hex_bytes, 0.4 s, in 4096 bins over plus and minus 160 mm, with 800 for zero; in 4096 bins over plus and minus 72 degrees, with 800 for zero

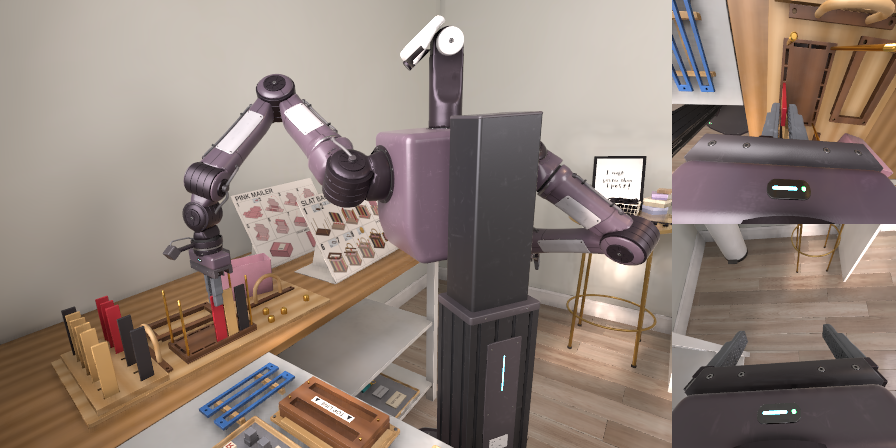R 608 547 1293, 40 73 55, 81 0 -59, 110. L -307 410 847, 0 100 0, -72 0 69, 12. Base. Camera 542, -2 27 96, 100 6 0

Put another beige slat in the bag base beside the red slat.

8008008008008008000008098006A38048027FFC85800800800
